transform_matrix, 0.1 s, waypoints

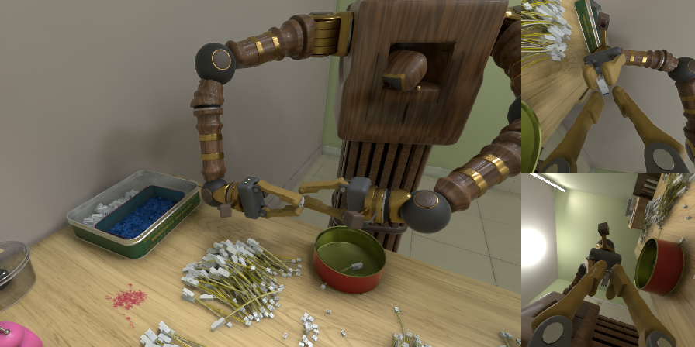R 450 -268 881, 34 92 18, 0 19 -98, 8. L 420 -244 886, -36 -92 -18, -1 -19 98, 16. Camera 887 -258 1204, -85 -15 -50, -17 99 -1
right matrix: 0.940 -0.001 0.341 0.450 -0.335 0.188 0.923 -0.268 -0.065 -0.982 0.176 0.881; gripper: 0.008
left matrix: 0.934 -0.007 -0.357 0.420 -0.351 -0.191 -0.916 -0.244 -0.062 0.982 -0.181 0.886; gripper: 0.016

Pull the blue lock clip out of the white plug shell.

right matrix: 0.940 -0.002 0.341 0.450 -0.335 0.185 0.924 -0.269 -0.065 -0.983 0.173 0.880; gripper: 0.005
left matrix: 0.935 -0.006 -0.356 0.421 -0.350 -0.192 -0.917 -0.244 -0.062 0.981 -0.181 0.886
